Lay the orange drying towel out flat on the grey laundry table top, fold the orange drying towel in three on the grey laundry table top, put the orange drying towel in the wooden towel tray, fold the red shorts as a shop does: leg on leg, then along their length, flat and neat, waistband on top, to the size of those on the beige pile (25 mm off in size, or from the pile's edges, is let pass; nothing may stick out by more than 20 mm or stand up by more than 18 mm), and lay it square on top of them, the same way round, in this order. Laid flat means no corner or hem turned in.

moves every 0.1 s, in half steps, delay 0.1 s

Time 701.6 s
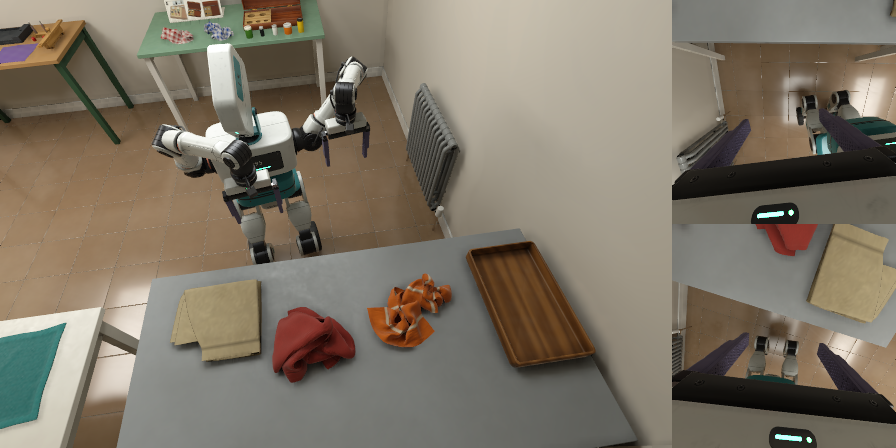C555 R428715409500600500404500471128e365665445 L500711467500600500404500471128e508668538

hold
R500496500 L500496500
R500488500e500488500 L500488500e500488500
R500476500e500474500 L500476500e500474500
R500466500e498462500 L500466500e500464500
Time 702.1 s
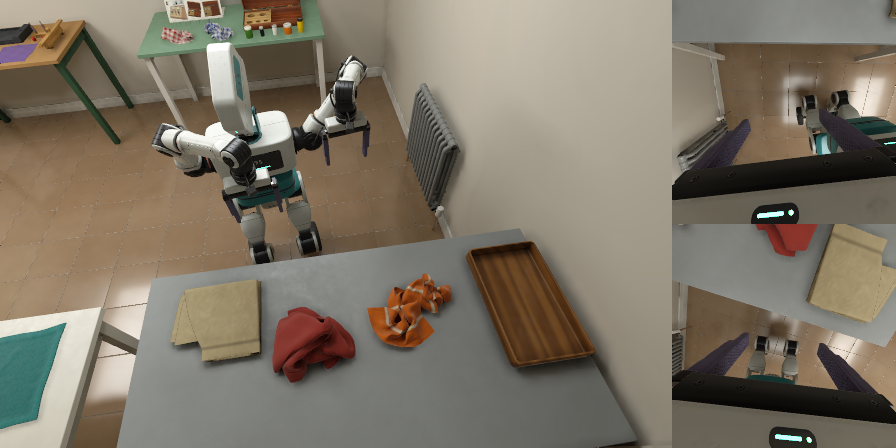C555 R428713409500600500404500471128e365664445 L500709467500600500404500471128e508667538

R500456500e500460500 L500458500e500458500
R500448500e504458500 L500448500e498456498
R500450500e504460500 L500448500e498456498
R500456500e500460500 L500456500e498458500
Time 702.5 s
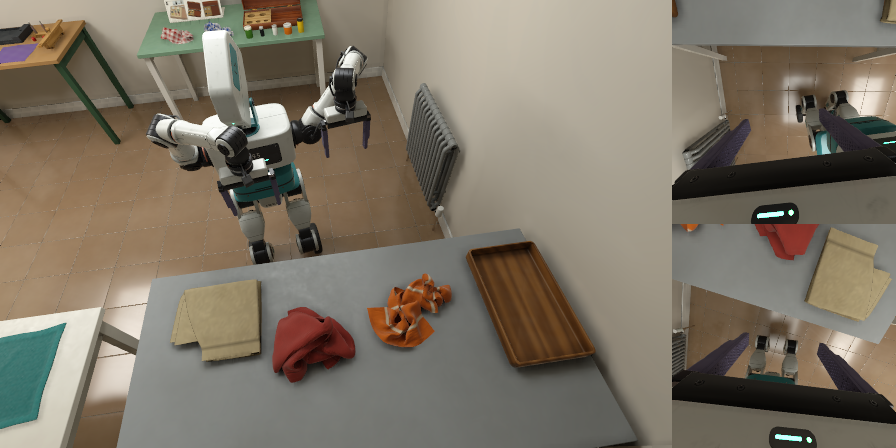C555 R428703409500600500404500471128e365656445 L500699467500600500404500471128e508659538

R500460500e500460500 L500460500e500460500
R500464500e498460500 L500462500e502460500
R500462500e500458500 L500462500e500460500
R500458500e500458500 L500460500e500460500
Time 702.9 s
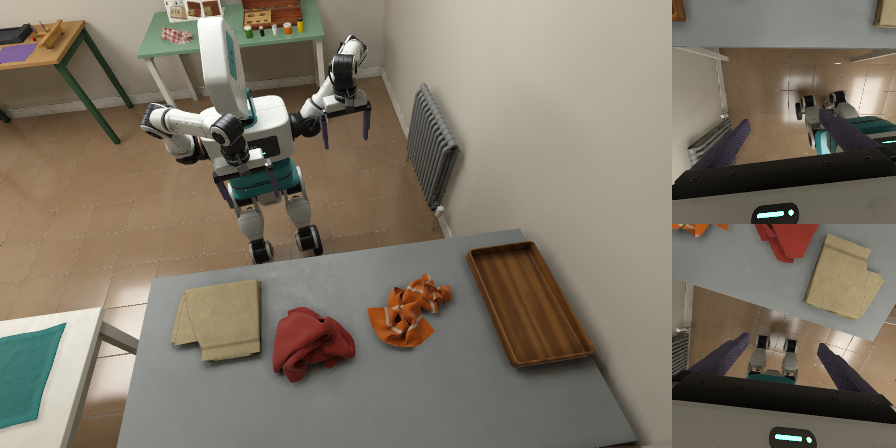C555 R428693409500600500404500471128e365645445 L500689467500600500404500471128e508647537

R500458500e500458500 L500458500e500458500
R500460500e500458500 L500460500e500458500
R500460500e500458500 L500460500e500460500
R500458500e500460500 L500458500e500460500
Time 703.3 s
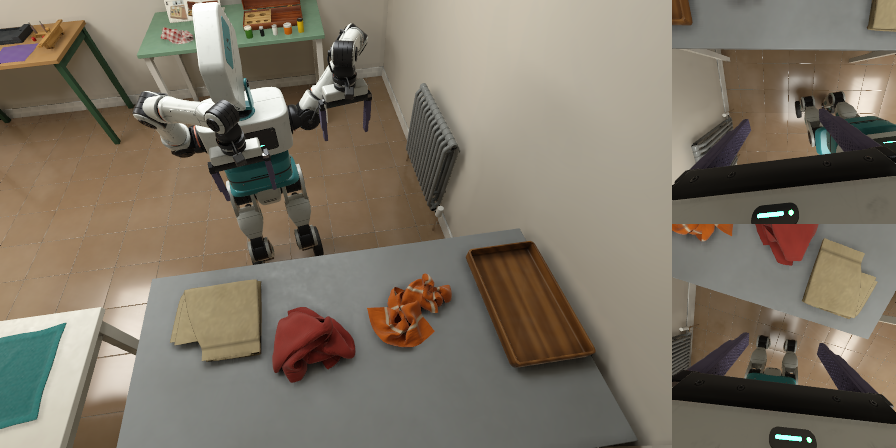C555 R428685409500600500404500471128e365638445 L500681467500600500404500471128e508640538

R500458500e500460500 L500458500e500460500
R500462500e500460500 L500462500e500460500
R500462500e500460500 L500462500e500460500
R500464500e498460500 L500464500e500460500
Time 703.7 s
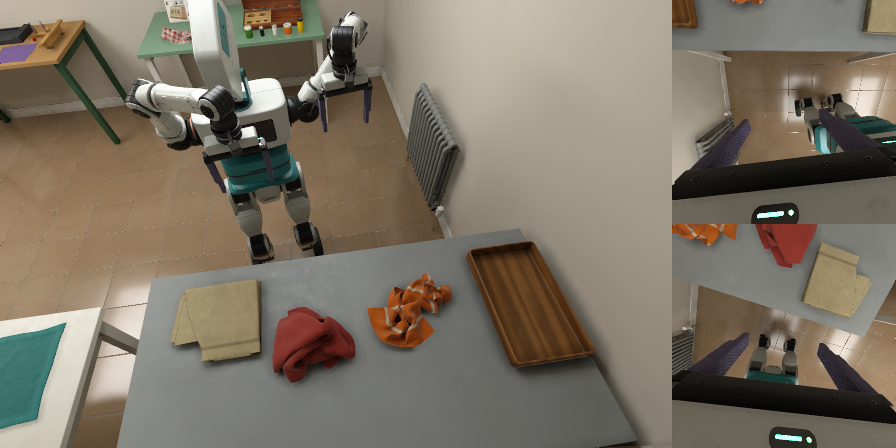C555 R428676409500600500404500471128e365629445 L500672467500600500404500471128e508631537

R500470500e496460500 L500470500e504462502
R500480500e496468498 L500480500e504472502
Re498484500
hold
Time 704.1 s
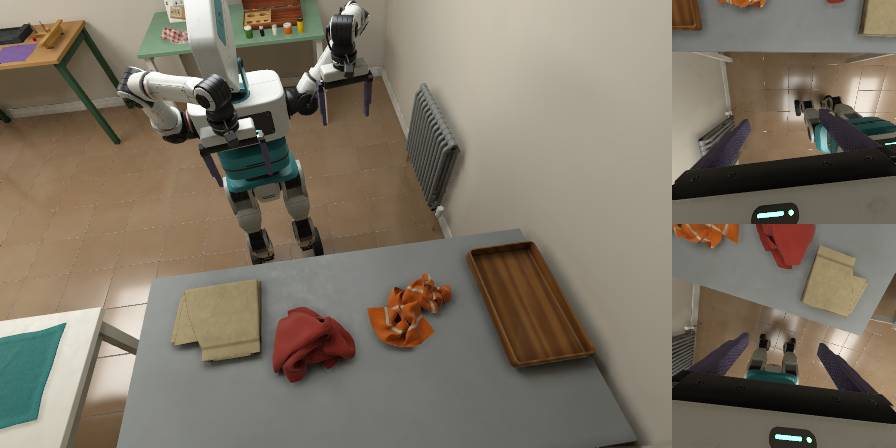C555 R428671409500600500404500471128e364620445 L500666467500600500404500471128e508623538

hold
hold
R500498500
E502500
E518498
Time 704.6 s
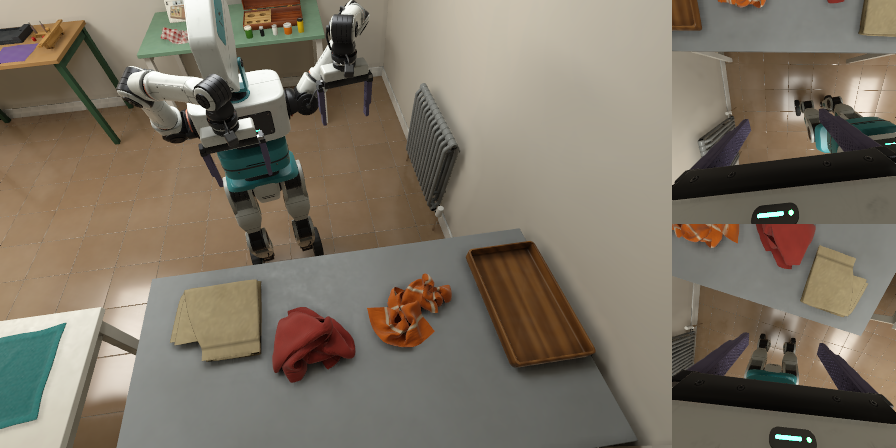C555 R428670409500600500404500471128e365620445 L500666467500600500404500471128e508623538

E548496
E582493
E608491
E617491
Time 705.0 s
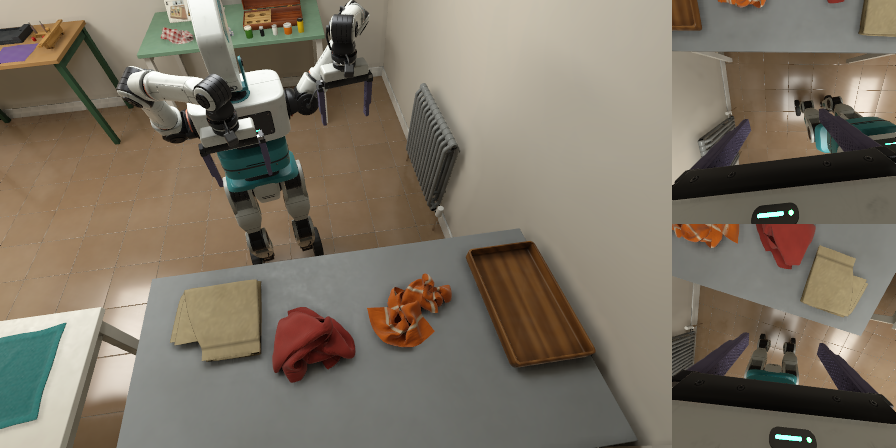C555 R428670409500600500404500471128e365620445 L500666467500600500404500471128e508623538

E608491
E581494
E547496
hold
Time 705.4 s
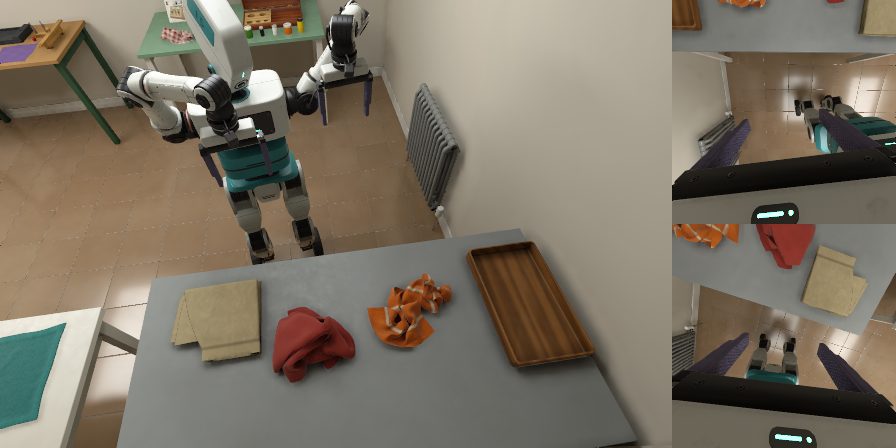C555 R428670409500600500404500471128e365620445 L500666467500600500404500471128e508623538

hold
hold
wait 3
B500500501
B500500507
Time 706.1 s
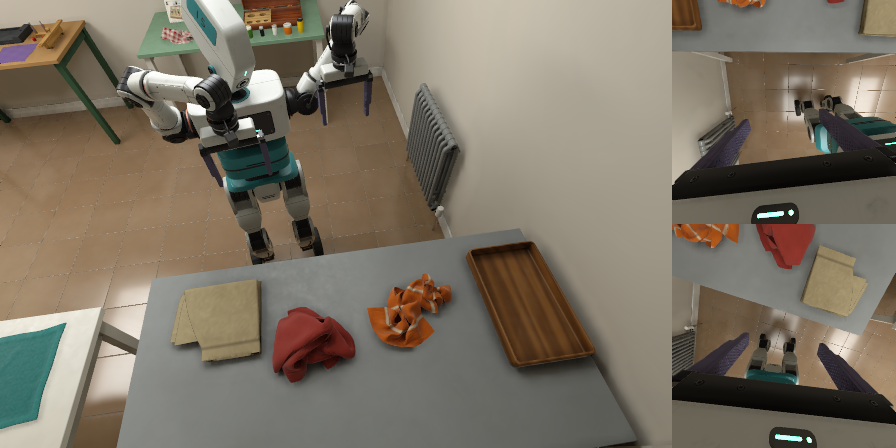C555 R428670409500600500404500471128e365620445 L500666467500600500404500471128e508623538

B500500517
B500500527
L501500501 B500500536
B500500545
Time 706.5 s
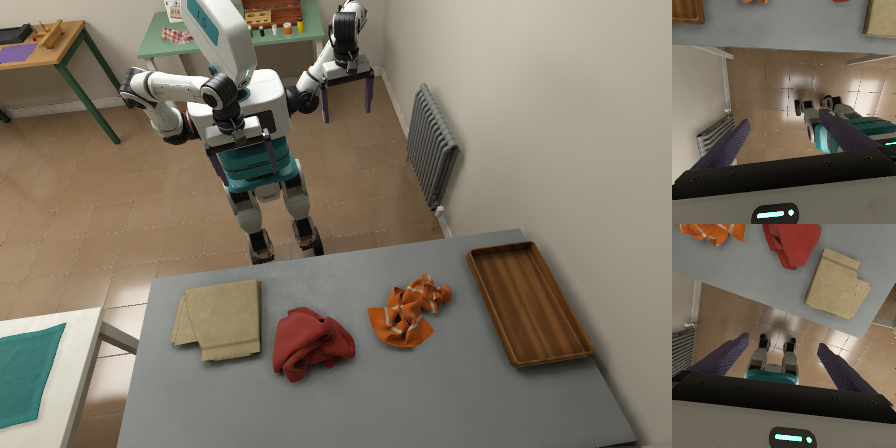C555 R433670410500600500406500467128e368620444 L502666472500600500406500467128e507623543

R503500500 L501500502 B500500553
B500500560
B500500565
B500500570
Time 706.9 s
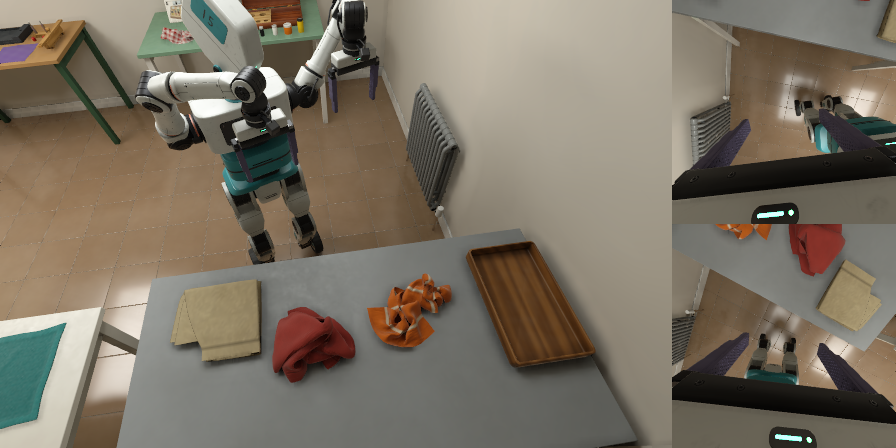C555 R450670417500600500412500452128e380620439 L508666489500600500412500452128e502624559

B500500575
L499500503 B500500578
R501498502 B500500579
B500500579
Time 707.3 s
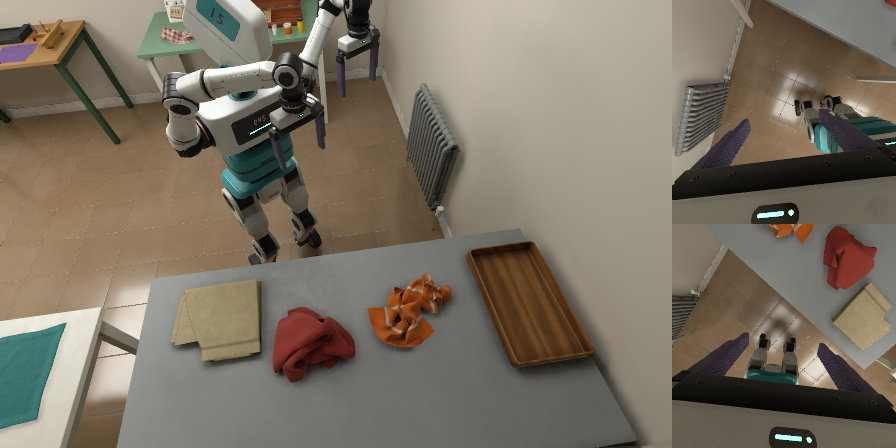C555 R471670430500600500425500434128e398620437 L511666513500600500425500434128e489624581

B500500579
B500500577
B500500573
B500500568
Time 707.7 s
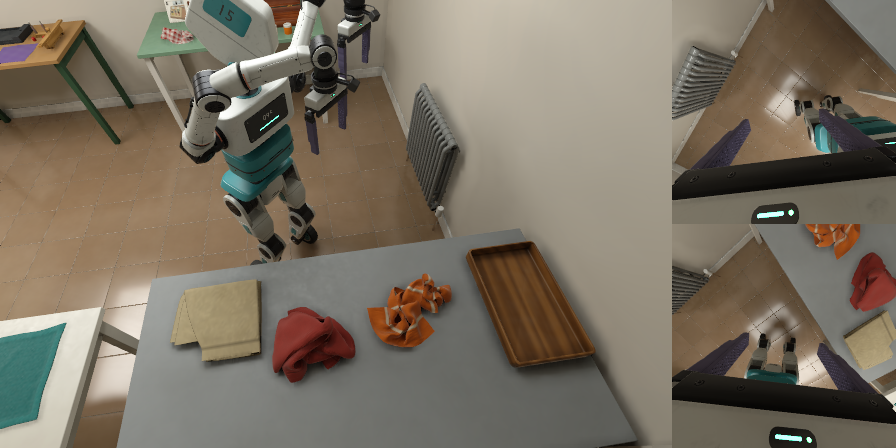C555 R491670452500600500446500416128e421620439 L508666543500600500446500416128e466624604

L500498498 B500500562
B500500556
B500500548
R498500498 B500500540
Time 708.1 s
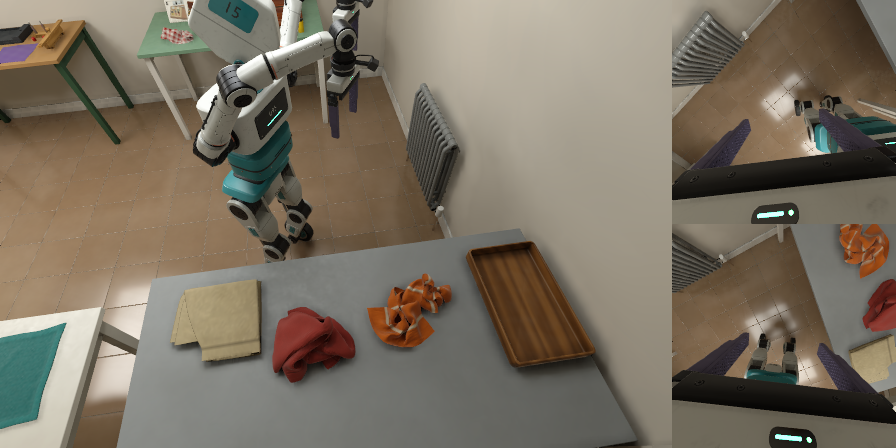C555 R500670468500600500460500408128e432620443 L502666560500600500460500408128e453624612

B500500531
R500500498 L500500498 B500500522
B500500512
R500502498 L502500498 B502500504
